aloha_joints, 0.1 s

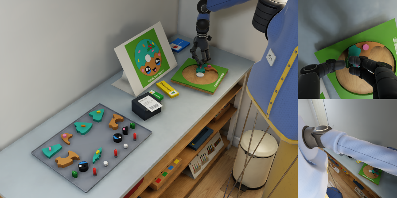R joints 96 128 -120 109 -66 -11 -44, 119 -823 56, 0 1 -100, -39 92 1, 7, tips 0 -17 160, 15 12 160, -15 15 160. Torso joints 858. Camera 851 949 1276, -18 -76 -63, -98 22 1
[1.670, 2.237, -2.103, 1.900, -1.160, -0.197, -0.761, 0.05, 0.000, -0.017, 0.160, 0.015, 0.012, 0.160, -0.015, 0.015, 0.160, 0.858]

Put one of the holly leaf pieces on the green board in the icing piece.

[1.676, 2.237, -2.112, 1.896, -1.154, -0.201, -0.765, 0.00, 0.000, -0.013, 0.158, 0.015, 0.010, 0.160, -0.015, 0.011, 0.158, 0.858]
